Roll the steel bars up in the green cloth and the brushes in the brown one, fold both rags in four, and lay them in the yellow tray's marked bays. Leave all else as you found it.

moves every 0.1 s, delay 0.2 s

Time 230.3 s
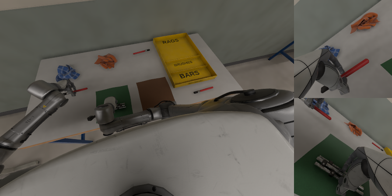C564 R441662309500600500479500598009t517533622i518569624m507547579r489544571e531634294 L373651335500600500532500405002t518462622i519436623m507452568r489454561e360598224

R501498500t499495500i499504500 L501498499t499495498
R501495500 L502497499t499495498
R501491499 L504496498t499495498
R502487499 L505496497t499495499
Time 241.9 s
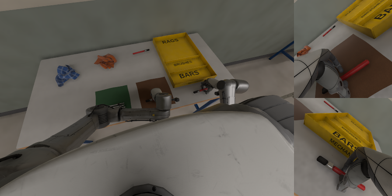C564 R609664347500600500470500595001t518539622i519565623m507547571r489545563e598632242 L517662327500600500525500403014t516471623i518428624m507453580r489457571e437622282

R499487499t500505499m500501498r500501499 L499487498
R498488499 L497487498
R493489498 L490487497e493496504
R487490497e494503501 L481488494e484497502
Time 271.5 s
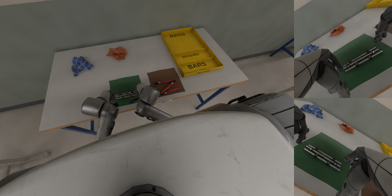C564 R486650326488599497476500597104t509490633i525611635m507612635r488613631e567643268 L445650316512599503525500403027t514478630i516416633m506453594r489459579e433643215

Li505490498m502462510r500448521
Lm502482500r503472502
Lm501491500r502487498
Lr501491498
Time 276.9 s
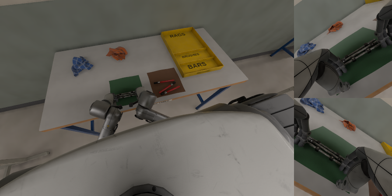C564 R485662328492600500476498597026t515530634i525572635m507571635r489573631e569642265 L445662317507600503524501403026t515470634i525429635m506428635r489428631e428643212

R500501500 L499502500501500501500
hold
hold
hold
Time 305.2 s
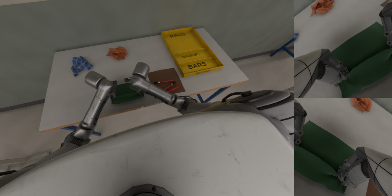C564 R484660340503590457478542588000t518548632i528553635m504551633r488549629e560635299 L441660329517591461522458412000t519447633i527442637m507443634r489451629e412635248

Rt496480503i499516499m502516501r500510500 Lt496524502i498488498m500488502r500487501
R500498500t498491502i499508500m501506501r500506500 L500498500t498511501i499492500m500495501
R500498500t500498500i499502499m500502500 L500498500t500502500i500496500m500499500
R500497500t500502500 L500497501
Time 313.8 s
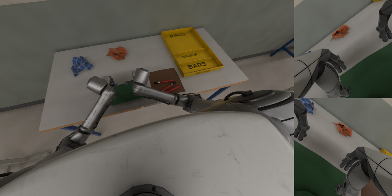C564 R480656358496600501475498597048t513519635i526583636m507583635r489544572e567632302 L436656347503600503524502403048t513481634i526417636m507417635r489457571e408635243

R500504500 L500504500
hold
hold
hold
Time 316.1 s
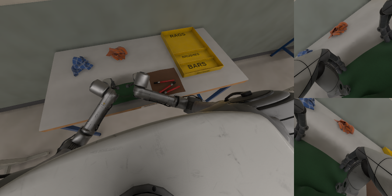C564 R480662357496600501475498597038t514523634i526577636m507577635r489544572e568633300 L435662346503600502524502403037t514477634i526425636m507423635r489457571e409636241

R501501496t501505500i500494500m500495500 L502501496t501496500i500507500m500505500
R501500496i500494500m500495500 L501501496t501496500i500507499m500505500
R501500496t501504500i500494500m500495500 L501501496t501496500i500507499m500505500
R501501496t501504500i500494500m500495500 L501501496t501496500i500506500m500505500
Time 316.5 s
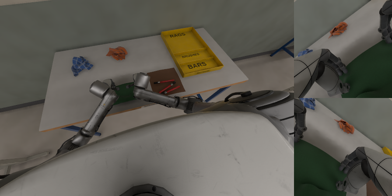C564 R480662356496600501475498597025t515529634i526570636m507571635r489544572e568634299 L436662345503600503524502403024t515472634i526434636m507429635r489457571e409636240

R501500496t501504500i500494500m500495500 L502501496t501496500i500505500m500505500
R501500496t501504500i500494500m500495500 L502501496t501496500i500505500m500505500
R501500496t501504500i500494500m500495500 L502501496t501496500i500506500m500505500
R501500496t501504500i500494500m500495500 L501501496t501496500i500505500m500505500e497499499
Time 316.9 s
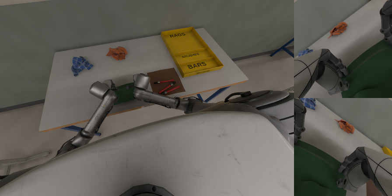C564 R481662355496600501475498597013t516534634i526563636m507565635r489544572e569634298 L436662343503600503524502403013t516467634i526441636m507435635r489457571e409637239

R501500496t501504500i500493499m500495500 L501501495t501496500i499506499m500505500
R501500496t501504500i500493499m500495500 L501501495t501496500m500505500
Rt501504500m500495500 Lt501496500m500505500
R501500498t501504500m500495500 Lm500505500
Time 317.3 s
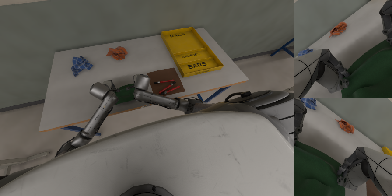C564 R481662353496600501475498597002t517539634i526555636m507559635r489544572e569634297 L437662342503600503524502403002t517462634i526447636m507441635r489457571e409637237

Rt501504500m500495500 Lt501495500m500505500
Rt501505500m500495500 Lt501494500m500503500
Rt501505500 Lt501491498i499504499m500504498
Rt501506500 Lt503475490i496513495m499512493r500500497
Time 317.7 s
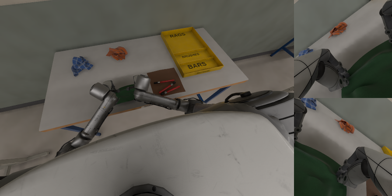C564 R481662353496600501475498597000t517542635i526552635m507553636r489544572e569634297 L437662342503600503524502403000t516462635i526447635m507444636r489457571e409637237

Rt501507500 Lt505460480i493520490m498520488
Rt501511496i498494498m500495497r500500499 Lt506457476i492522489m497521487r500500497
Rt503527488i495487494m498488493r500500497 Lt506457476r500500497
Rt506541477i492479490m497481488 Lt506457476r500500497
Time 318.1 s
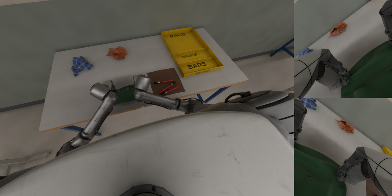C564 R481662353496600501475498597000t517544636i527554636m507552636r489544572e569634297 L437662342503600503524502403000t517459635i527448635m507447635r489457569e409637238

Rt506543474i492478489m496481487r500500497 Lt506457476r500500497
Rt506542475r500500497 Lt506457476i492521489m498518488r500499497
Rt506540476r500500497 Lt506457476r500499497
Rt505538477m500497498r500500497 Lt506457476r500499497
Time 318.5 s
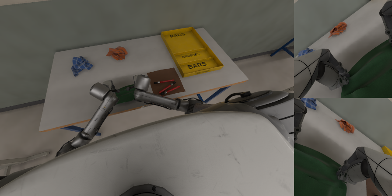C564 R481662353496600501475498597000t518550634i527554636m505540629r489544568e569635297 L437662342504600503525502403000t517459635i526448635m506449634r489457565e409637237

Rt505538477r500501497 Lt506457476r500499497
R500498499t505537477r500501497 L500500498500500501500t506457476
R501496499501500500500t505537477r500501497 L500498498501500501500t506457476r500499498
R501494498502500500500t505537477r500501497e502498503 L500496498t506457476r500498499
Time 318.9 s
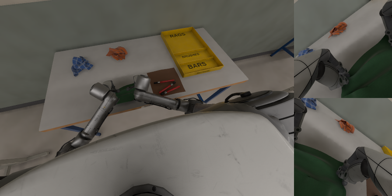C564 R481662353496600501476498597000t519551633i527555636m505535625r489544564e569635297 L437662342503600503525502403000t517459635i526448635m506449634r489455562e409637237

R501493497503500501500t505537477 L500493497502500501500t506457476
R500492497503500501500t505537477r500501498 L500491497503500501500t506457476
R500492497t505537477r500501499 L501492497503500501500t506457476
R500492497502500500500t499495501i498500499m502520510r500501501 L501492497502500500500t506457476
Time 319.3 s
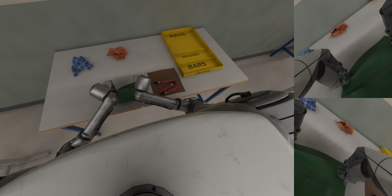C564 R482660352495600504476495597000t519551633i527555636m505535625r489545561e570634296 L437660341502600505525504403000t517459635i526448635m506449634r489453560e409637236

R501492498503500501500r500499505 L501493498502500500500t506457476
R501494498r500498507 L500494498502500501500t506457476
R501496498501500500500t501506497i498493497m500505502r500498504 L501496498t506457476
Rt503513494i497489496m500500499r500501497 Lt506457476
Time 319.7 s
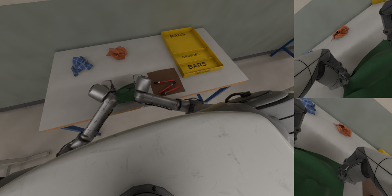C564 R482657352494600507476492597000t518549634i526558636m506547632r489545563e571634296 L437657340502600509525508403000t517459635i526448635m506449634r489453560e409637235

Rt502508496i498492497m500502501r500501497 L500499499t506457476
Rt500500499i499496499m500505503r500501497 L500499499t506457476
Rt500498500m500506504r500501498 Lt506457476
Rt500498500i499497499r500500499 Lt506457476
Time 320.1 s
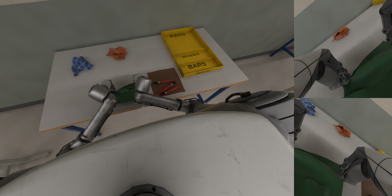C564 R482657351495600508476491597000t519551632i527558636m506547631r489545563e571634296 L437657340501600509524509403000t517459635i526448635m506449634r489453560e409637235

Rr500500501 Lt506457476
Rt500498500i499498499m500506503r500499502 Lt506457476
R499499500t498490501i501506501m500514504r500499504 Lt506457476
R499499500499500500500t496476502i501519502m501524504r500499506 Lt506457476
R498499501t495468502i501524501m500534504r500499506 Lt506457476
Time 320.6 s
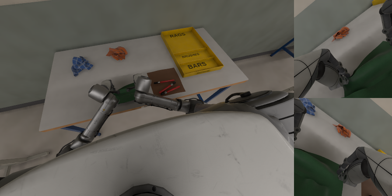C564 R482657351495600508476491597000t518549632i527558636m506549632r489545563e570634296 L437656340501600509524509403000t517459635i526448635m506449634r489453560e409637235

R498499501499500500500t496476500m500522500r500499505 Lt506457476
R497499501498500500500i498512498m500513499r500499503 Lt506457476
R497499501498500499500 Lt506457476
R497498501498500499500t500499500i498503499 Lt506457476
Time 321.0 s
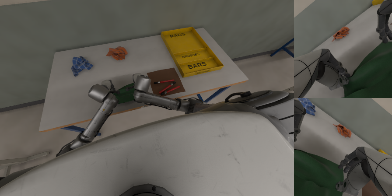C564 R481656352495600506476493597047t513518634i528581637m506582636r489544570e569634297 L437657340501600509524509403000t517459635i526448635m506449634r489453560e409637235

R497498501 Lt506457476
R497498502499500500500t500501500i500499500 Lt506457476
R497499502498500500500 Lt506457476
R497499501t500501500m501500500 Lt506457476
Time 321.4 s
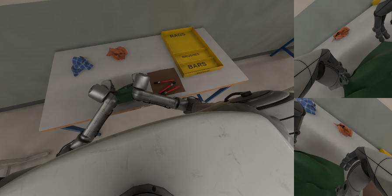C564 R479656353496600503476496597052t513516633i526585636m506584635r489543571e567634299 L437657340501600509524509403000t517459635i526448635m506449634r489453560e409637235

R497499501498500499500t500501501 Lt506457476
R498499501 Lt506457476
R498499501499500500500 Lt506457476
R498500501499500500500 Lt506457476
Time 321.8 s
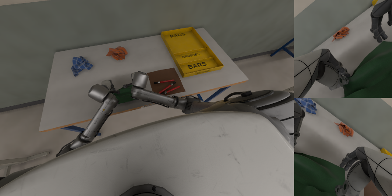C564 R478656354497600500476499597050t513517634i526584636m507584635r489543571e565633300 L437656340501600509524509403000t517459635i526448635m506449634r489453560e409637235

R499501501 Lt506457476
R499502500 Lt506457476
R500503500 Lt506457476
R499503500 Lt506457476
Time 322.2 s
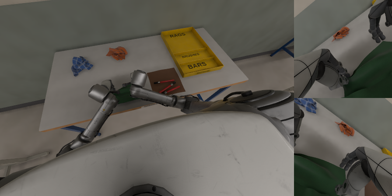C564 R477657354497600499476500597050t513518634i526584636m507584635r489543571e564633301 L437657340501600509524509403000t517459635i526448635m506449634r489453560e409637235

R500503500 Lt506457476
R500502499 Lt506457476
R500501499 Lt506457476
Lt506457476
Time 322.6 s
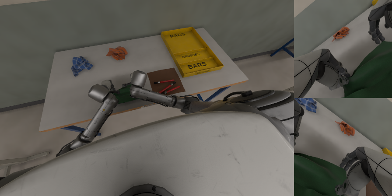C564 R477658355497600499476500597050t513518634i526584636m507584635r489543571e564634300 L437657340501600509524509403000t517459635i526448635m506449634r489453560e409637235

Lt506457476
Lt506457476
Lt506457476
Lt506457476
R500501499 Lt506457476
R500503499 Lt506457476
R500504499 Lt506457476
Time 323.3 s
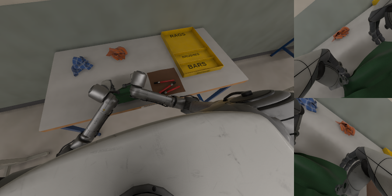C564 R477659355497600499476500597050t513518634i526584636m507584635r489543571e564634300 L437657340501600509524509403000t517459635i526448635m506449634r489453560e409637235

R501505499 Lt506457476
R501506500 Lt506457476
R501506500 Lt506457476
R500505499e502499502 Lt506457476
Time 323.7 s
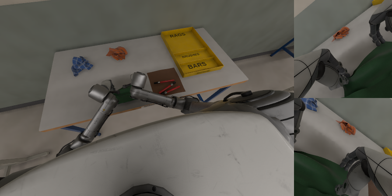C564 R477661355497600499476500597050t513518634i526584636m507584635r489543571e564634299 L437657340501600509524509403000t517459635i526448635m506449634r489453560e409637235

R500503499 Lt506457476
Lt506457476
Lt506457476
Lt506457476
